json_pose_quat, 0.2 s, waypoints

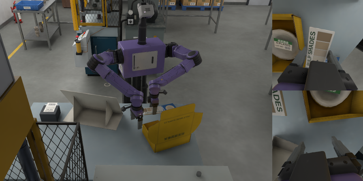R 509 -185 959, 0 0 -100, 99 14 0, 94. L 393 -20 943, -2 0 -100, -99 10 2, 70. Base. Camera 1658 -564 2047, -78 26 -56, 30 95 1
{"right": {"position": [0.509, -0.185, 0.959], "rotation": [0.003, 0.654, 0.757, 0.000], "gripper": 0.094}, "left": {"position": [0.393, -0.020, 0.943], "rotation": [0.006, 0.670, -0.742, -0.006], "gripper": 0.070}, "base": [0.000, 0.000, 0.000]}

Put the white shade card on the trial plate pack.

{"left": {"position": [0.458, -0.008, 0.945], "rotation": [0.000, 0.693, -0.721, -0.007], "gripper": 0.068}}
